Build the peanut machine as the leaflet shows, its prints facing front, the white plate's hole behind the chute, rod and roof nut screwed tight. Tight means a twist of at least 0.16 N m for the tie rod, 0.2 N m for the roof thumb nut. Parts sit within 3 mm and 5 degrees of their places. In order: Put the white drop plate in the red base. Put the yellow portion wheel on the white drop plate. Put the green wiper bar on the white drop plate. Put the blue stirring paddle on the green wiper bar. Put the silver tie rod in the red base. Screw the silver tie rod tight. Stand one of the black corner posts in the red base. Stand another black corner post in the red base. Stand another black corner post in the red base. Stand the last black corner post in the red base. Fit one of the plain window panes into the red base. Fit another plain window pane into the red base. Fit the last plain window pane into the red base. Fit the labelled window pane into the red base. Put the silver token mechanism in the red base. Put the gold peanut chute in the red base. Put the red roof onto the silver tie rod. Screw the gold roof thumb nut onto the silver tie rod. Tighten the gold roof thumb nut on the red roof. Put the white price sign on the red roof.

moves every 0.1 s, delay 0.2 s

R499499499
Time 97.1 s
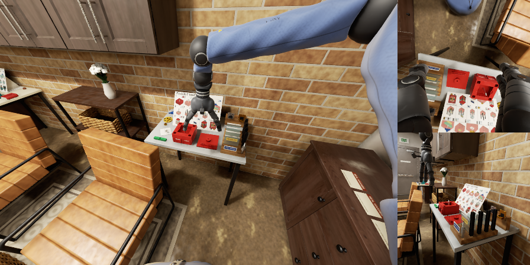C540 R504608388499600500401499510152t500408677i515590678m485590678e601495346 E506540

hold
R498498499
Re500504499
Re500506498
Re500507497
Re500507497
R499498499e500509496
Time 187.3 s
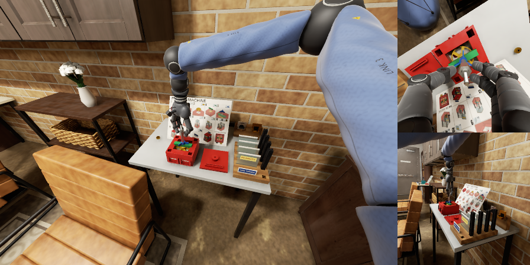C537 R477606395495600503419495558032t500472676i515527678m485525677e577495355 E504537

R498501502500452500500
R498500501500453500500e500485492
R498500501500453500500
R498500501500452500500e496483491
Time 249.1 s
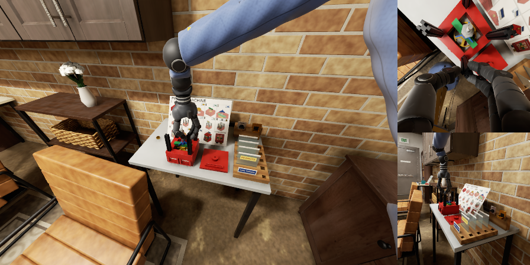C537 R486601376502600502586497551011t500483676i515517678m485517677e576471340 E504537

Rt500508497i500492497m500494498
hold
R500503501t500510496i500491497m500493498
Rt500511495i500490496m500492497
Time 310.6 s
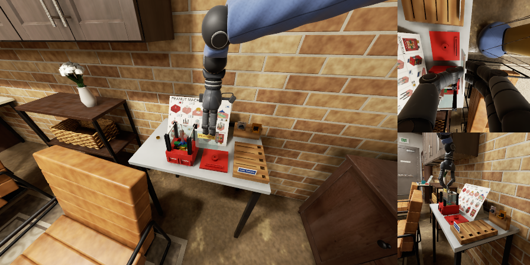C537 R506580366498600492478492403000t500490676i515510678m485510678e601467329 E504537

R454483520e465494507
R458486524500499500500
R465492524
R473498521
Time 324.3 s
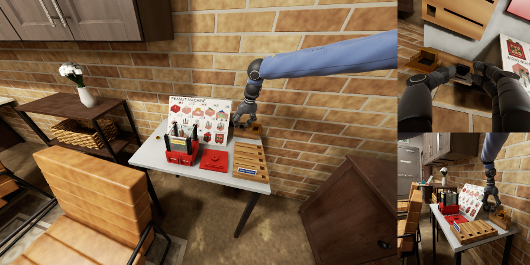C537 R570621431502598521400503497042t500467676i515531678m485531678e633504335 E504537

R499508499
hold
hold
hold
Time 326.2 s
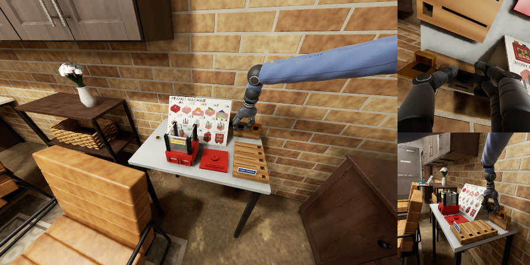C537 R571624430502598521400503496031t500477679i515532678m485528680e634506336 E504537

R497475498
R493477494500500499500e504487491
R483485483e504489491
R472495473501500500500e506495493
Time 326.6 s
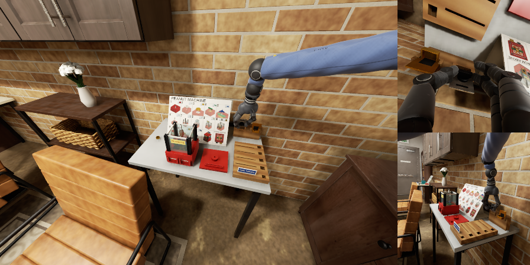C537 R570616430502598521400503497030t500477679i515532678m485528680e634501333 E504537

R466501465e506498494
R463501462e503496496
R461502460e502497497
R461501461e500497499
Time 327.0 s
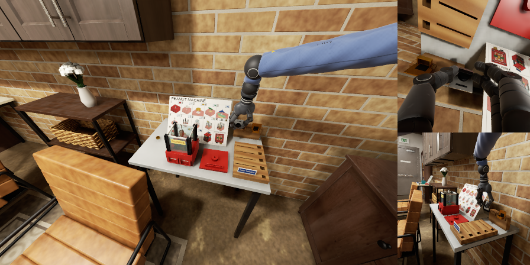C537 R558614417503597523400503497030t500477678i515532678m485528680e632498333 E504537

R462501460500499501500e498496499
R463502460e496496500
R463502460e493495502
R462501461499500501500
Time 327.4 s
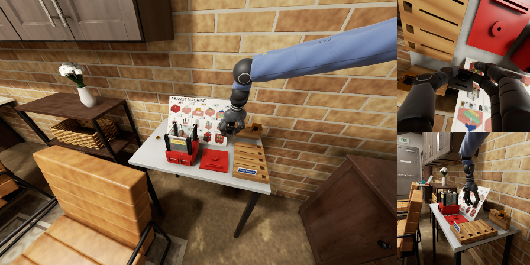C537 R542615399502597524400503496030t500477678i515532678m485528680e628495335 E504537

R461501461
R460502462500500501500
R459502464e478493508
R458502465e473491509
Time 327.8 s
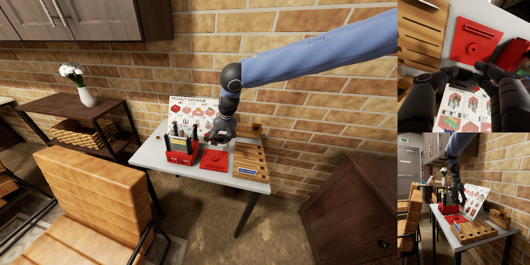C537 R525615382501597524400502496030t500477678i515532678m485528680e618492339 E504537

R455502468e469494512
R453502472500500501500e465496513
R451504478e461497513
R448505484e458500513
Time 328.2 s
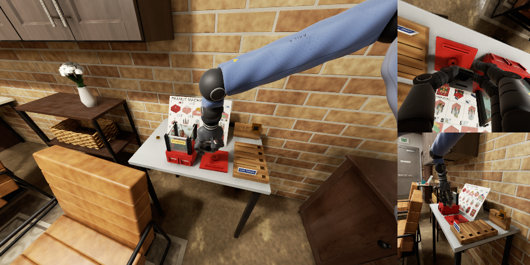C537 R507616367501597524400502496030t500477678i515532678m485528680e599488346 E504537

R446506493500499501500e456503513
R446507500e457505512
R448509507e459507511
R451509512e463509509
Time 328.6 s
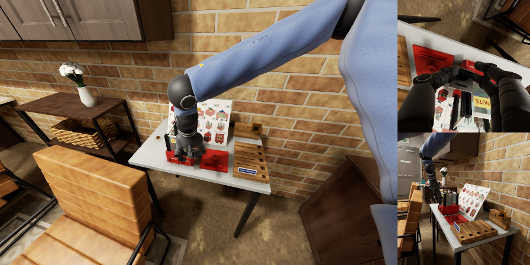C537 R484618361500597525400501496030t500477678i515532678m485528680e575489352 E504537

R458508515e471509507
R467508515e479509505
R481510514
R494512512
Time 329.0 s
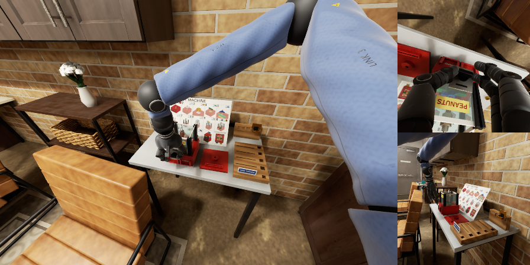C537 R463623366500597524400501496030t500477678i515532678m485529680e557493355 E504537

R500509507
hold
hold
hold
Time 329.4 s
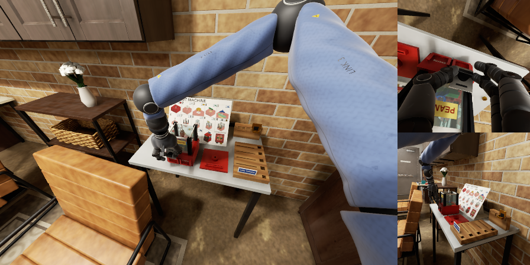C537 R461626369499597525400500496030t500477678i515532678m485529680e556496357 E504537

R499500501
hold
hold
hold
hold
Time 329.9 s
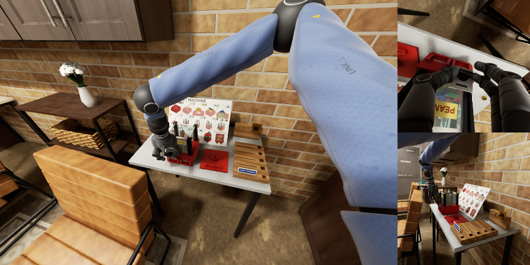C537 R461626369499597525400500496030t500477678i515532678m485529680e557496357 E504537

hold
R499501501
hold
hold
R499501501
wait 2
R500501501502500499500
R500502501504500498500
R500502501504499498500
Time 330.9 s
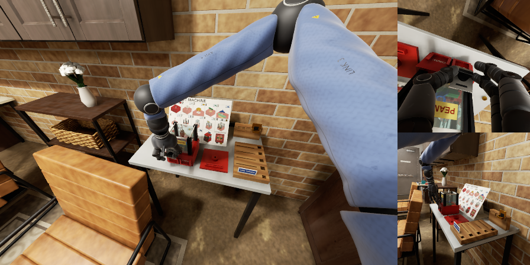C537 R462626369500597526400501496030t500477678i515532678m485529680e556496357 E504537

R500502501504499498500
R500503500504499498500
R499503500504499498500
R499502501503500498500
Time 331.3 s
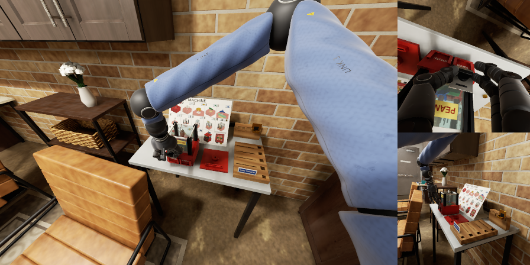C537 R462627369502595532400504495030t500477678i515532678m485529680e552494356 E504537

hold
R500500501
hold
hold
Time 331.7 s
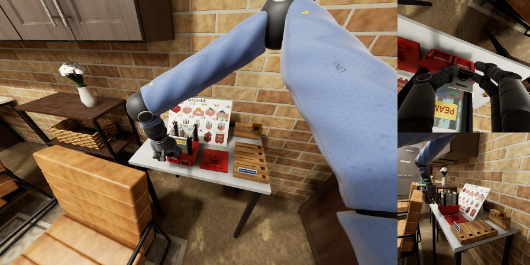C537 R462627369503594534400506495030t500477678i515532678m485529680e549494356 E504537

hold
R499502501
R500504502
R500505502
R499505501
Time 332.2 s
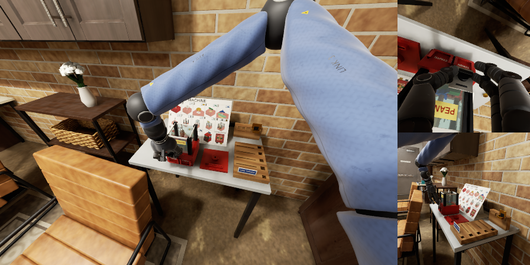C537 R463628370504594534400506495030t500477678i515532678m485529680e549494356 E504537

R499506501
R499506500
R499505500
hold
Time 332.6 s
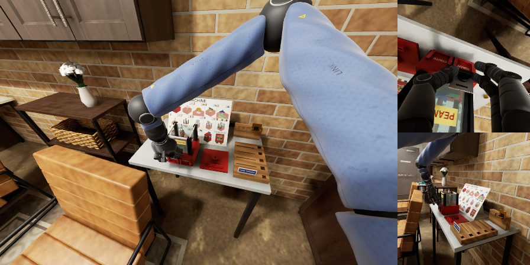C537 R463630370504594534400506495030t500477678i515532678m485529680e549496357 E504537

hold
hold
R499508500e505502501
R499516500e502507503
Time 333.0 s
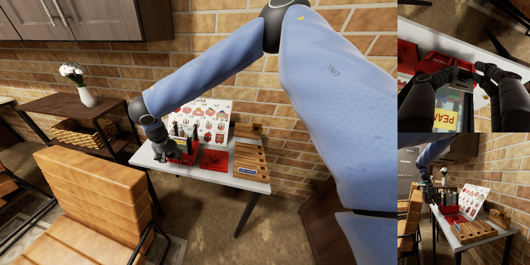C537 R463631370504594534400506495030t500477678i515532678m485529680e549496357 E504537

R498517500e502509504
R499514500e504508504
R499512499e505507504
R498509499e505505503
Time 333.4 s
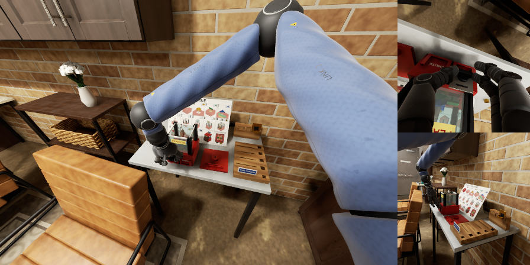C537 R463637370504594535400506495030t500477678i515532678m485529680e547500358 E504537

R498505500e506502501
Re507500500
hold
hold
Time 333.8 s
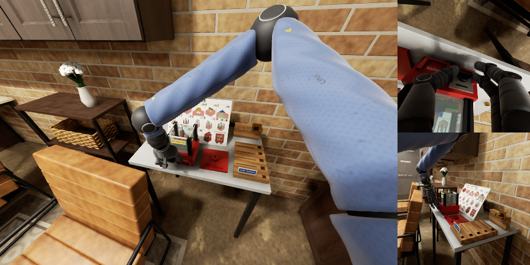C537 R462639370504594535400506495030t500477679i515532678m485529680e546501359 E504537

Rt500505499m500493499
R499501499t500500501m500499500
Rt500499500i500502500m500501500
Rt500497499i500503500m500503499
Rt500496499i500505500m500504499
R499499500t500490499i500507500m500505499
R498490494t500492499i500504500m500502499
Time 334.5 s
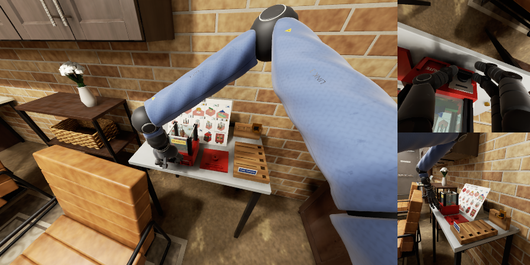C537 R462639369504594535400506495035t500475679i515534678m485531680e546501359 E504537

R499480486t500496498i500500501m500499498
R513478483499501500500t500500499i500496500m500497499e521479492
R531481484i500494500e537479492
R544484489i500493500m500498500e552483493
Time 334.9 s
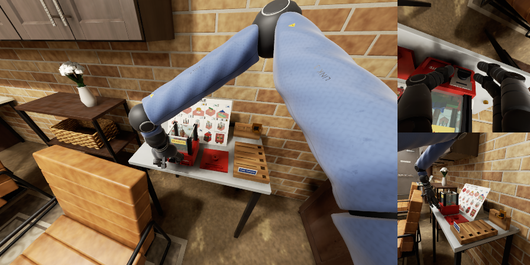C537 R463633365503594534400505495046t500467677i515538678m485533679e549496356 E504537

R550488494498500500500i500495500e560488492
R552490499e564490490
R552490503498501500500e566493487
R552491508498501499500e568496485
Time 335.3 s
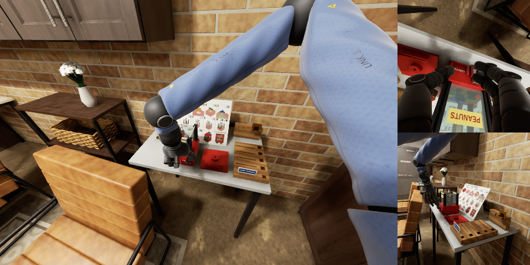C537 R483626361503594533400505495041t500468677i515531678m485531679e571490353 E504537

R552492513498501499500e568499482
R550494517498501500500e568502480
R549495521498501500500e565505478
R548496524498501499500e561507477
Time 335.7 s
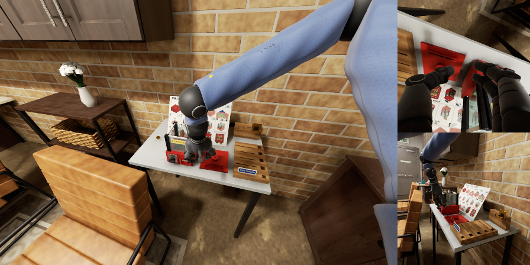C537 R509622366502595531400504496041t500468677i515531678m485531679e598489346 E504537

R546496526498501499500e558509476
R545496528e554510476
R545496530499501500500e551510475
R544497531499501500500e546510475
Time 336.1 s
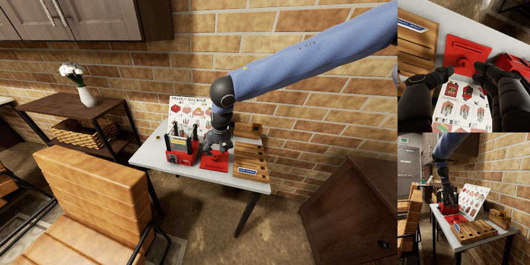C537 R527620375503596528400504497041t500468677i515531678m485531678e621492338 E504537

R544498532499501500500e541511476
R543497532499501500500
R542497533499501499500
R542498533499501499500
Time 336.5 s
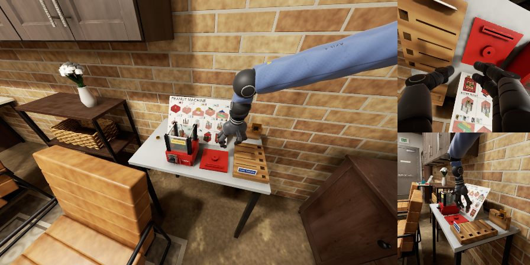C537 R547619389503597526400503498041t500468677i515531678m485531678e637496329 E504537

R542498534e526509482
R542498533499501500500e523507483
R541497533e519508486
R541497533e517509489
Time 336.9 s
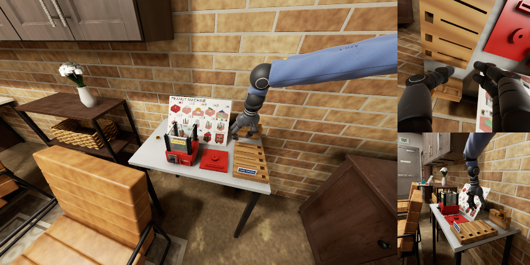C537 R566618404503597524400503499041t500468677i515531678m485531678e645500324 E504537

R539497532500501500500e514508491
R534498528499501500500
R528498523
R520498517
